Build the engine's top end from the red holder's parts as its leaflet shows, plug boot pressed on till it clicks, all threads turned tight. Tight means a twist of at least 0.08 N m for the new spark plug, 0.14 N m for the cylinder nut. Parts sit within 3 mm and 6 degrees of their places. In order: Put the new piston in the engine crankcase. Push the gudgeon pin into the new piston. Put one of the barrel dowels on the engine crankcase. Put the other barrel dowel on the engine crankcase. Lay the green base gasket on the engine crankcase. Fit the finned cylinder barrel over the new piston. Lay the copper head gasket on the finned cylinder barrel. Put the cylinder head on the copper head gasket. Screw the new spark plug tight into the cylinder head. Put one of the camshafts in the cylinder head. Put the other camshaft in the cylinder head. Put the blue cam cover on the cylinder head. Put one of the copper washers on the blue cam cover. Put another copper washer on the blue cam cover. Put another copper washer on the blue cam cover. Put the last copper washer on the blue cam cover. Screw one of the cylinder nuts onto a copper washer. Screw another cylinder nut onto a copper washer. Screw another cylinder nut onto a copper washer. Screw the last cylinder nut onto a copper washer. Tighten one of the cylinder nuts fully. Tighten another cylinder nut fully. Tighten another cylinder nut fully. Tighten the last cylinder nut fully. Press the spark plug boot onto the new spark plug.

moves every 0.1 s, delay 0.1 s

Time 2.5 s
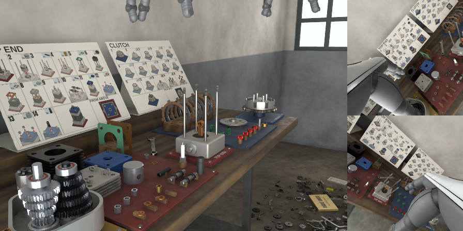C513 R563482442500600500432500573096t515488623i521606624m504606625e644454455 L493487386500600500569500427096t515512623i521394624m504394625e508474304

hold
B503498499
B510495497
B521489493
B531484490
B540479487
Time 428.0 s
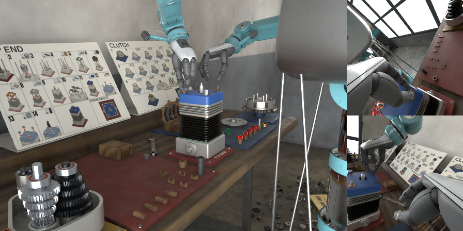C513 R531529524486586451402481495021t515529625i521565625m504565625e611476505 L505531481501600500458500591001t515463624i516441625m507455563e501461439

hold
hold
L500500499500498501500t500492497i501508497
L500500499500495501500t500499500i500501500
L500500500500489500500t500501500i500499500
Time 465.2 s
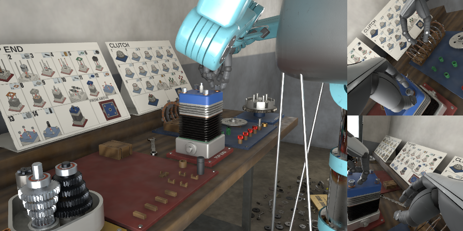C513 R531529524486586451402481495021t515529625i521565625m504565625e611476505 L529531485501600501579500439012t515472624i515434625m507457574e520499406

L500500500498450500500
L502500500498465501500e537498524
L502501500498485501500
hold
hold
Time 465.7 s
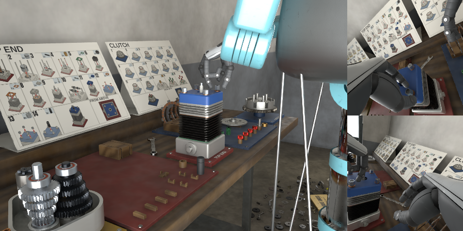C513 R531529524486586451402481495021t515529625i521565625m504565625e611476505 L530531485500600500600500494012t515472624i515434625m507457574e535500415

L501500500500504500500
L501500500500507500500t500496500i500504500
L500500500500505500500
L500500500t500496500i500504500
Lt499497500i500505500
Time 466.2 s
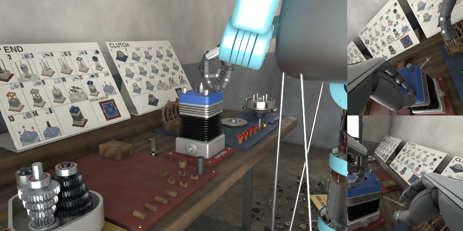C513 R531529524486586451402481495021t515529625i521565625m504565625e611476505 L530531485500600500599500487007t516469624i515437625m507457574e533500414

L500500500500501500500t499497500
L500500500500504500500t500497500i501505500
L500500500500509500500t500496500i500500499
L500500500500517500500t501500500i500502500
L500500500500525500500t501495498i501507498m500500499
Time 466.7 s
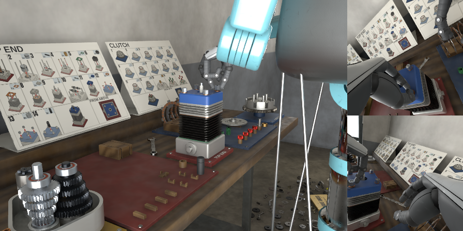C513 R531529524486586451402481495021t515529625i521565625m504565625e611476505 L530531485500600500597500478002t515465624i516440625m507457574e530500411

L500500499500537500500t501489496i502514496m500500497
L500501499500548500500t501485495i503517494e455494472
L500500499500553500500t500486495m500500497
L500500499500553500500m500500497
L500500500500553499500m500500497
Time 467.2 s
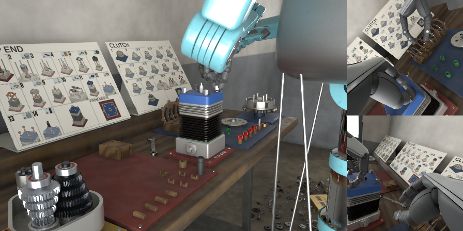C513 R531529524486586451402481495021t515529625i521565625m504565625e611476505 L529531485499600500552500414000t516464624i516442625m507457571e508496398

L500500499500554499500m500500497e452468490
L499500499500554499500m500500497
L499500499500553499500
L499500500500551499500t502487496m500500497
L498500500499551500500
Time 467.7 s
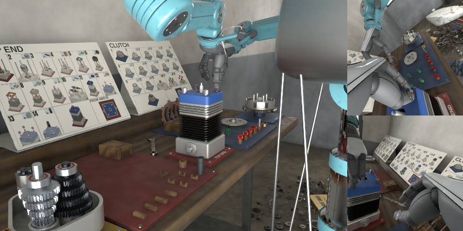C513 R531529524486586451402482495021t515529625i521565625m504565625e611476505 L530531485500600500457500410000t514464623i516441626m507456567e488479399

L498500501499552500500m500500497
L498500501500553500500
L499500501500553500500
L499500501499554500500m500499499
L499500501499554500500
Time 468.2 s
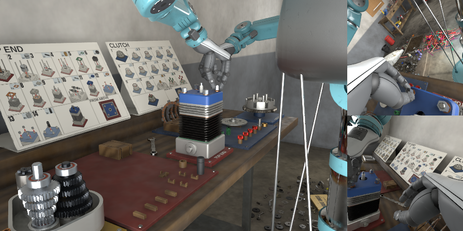C513 R531529524486586451402482495021t515529625i521565625m504565625e611476505 L529531485500600501401500485000t515464624i516442626m507456563e491472419

L499500501499554500500
L500500501500554501500
L500500501500554501500
L500500501500554502500
L500500501499551502500
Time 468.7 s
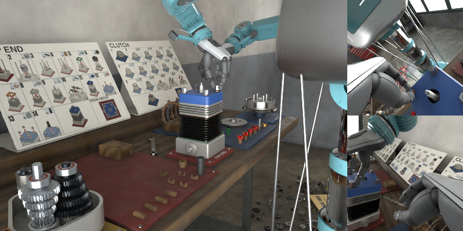C513 R531529524486586451402482495021t515529625i521565625m504565625e611476505 L529531485501600501434500575001t515464624i516442625m507455563e507465441

L500500501499534502500
hold
hold
hold
L500500501500498500500t501489496i502513495
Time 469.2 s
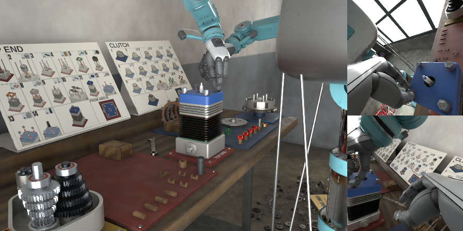C513 R531529524486586451402481495021t515529625i521565625m504565625e611476505 L529531485500600500468500595001t515464624i516442626m507455563e512464445

L500500501500495500500t501496499i501505499
L500500501500489500500t500501500i500499500
L500500501500480500500t500501500i500499500e490500494
L500500500500467500500t500502500i499499500
L500500500500456500500t500503500i499498500
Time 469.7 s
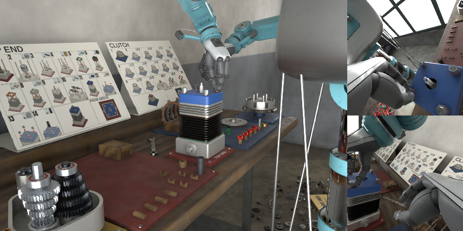C513 R531529524486586451402481495021t515529625i521565625m504565625e611476505 L529531486500600500447500585004t515466624i516439626m507455563e507465442

L499500499500451500500t500506500i499495499m500500501
L499500499500450499500i500495499m500501505
L500500499500450499500m500501504e471512458
L500500499500450499500i500499500m499501507
L500500499500450499500m499500504
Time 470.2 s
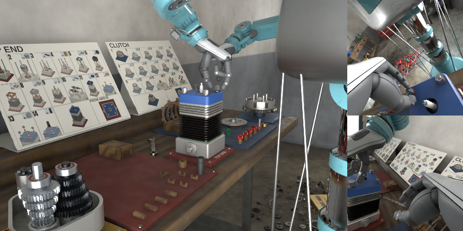C513 R531529524486586451402481495021t515529625i521565625m504565625e611476505 L529531485500600500400500510012t515471624i515434625m507456567e492471421

L500501499500449500500m500499504
L500500500500449500500m500499503
L501500500500450499500m500500502
L501500500500451499500m500500502
L501500499500452499500m500500502
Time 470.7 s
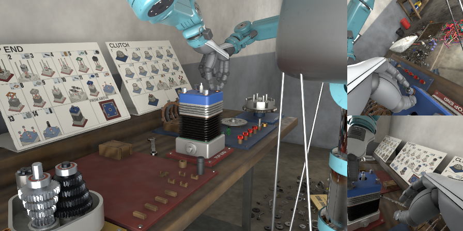C513 R531529524486586451402481495021t515529625i521565625m504565625e611476505 L529531485499600500433499426012t515472624i515434625m506456572e487476401

L501500500501451499500
L501500501501450500500
L500500501500449500500
L499500501500449500500
L500501501500449501500
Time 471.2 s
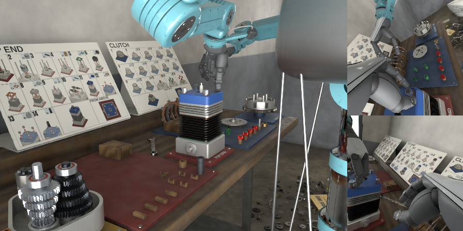C513 R531529524486586451402481495021t515529625i521565625m504565625e611476505 L529531485501600500518500402012t515472624i515434625m506456574e501491397

L500501500499449501500
L500501500499449500500e547517527
L501501500499449500500
L501500500499449501500
L501500500498451501500
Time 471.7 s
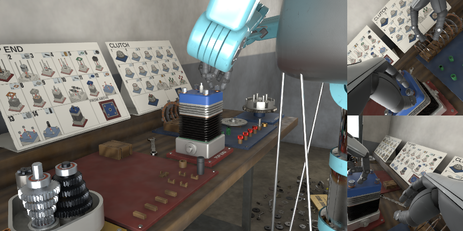C513 R531529524486586451402482495021t515529625i521565625m504565625e611476505 L529531486501600502590500457012t515472624i515434625m506456574e526500410

L501501500498468500500
L502501500499488500500
hold
hold
L501500500500502500500t500499500i500502500
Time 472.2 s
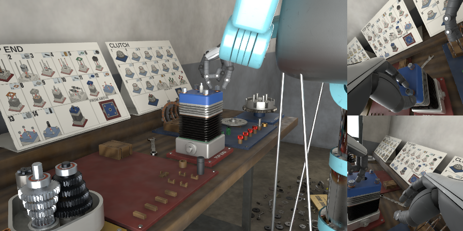C513 R531529524486586451402482495021t515529625i521565625m504565625e611476505 L529531485500600501600500494012t515472624i515434625m506456574e534499415

L501500500500504500500t500496500i500504500
Li500504500
Li500504500
Lt500497500i500505500
hold
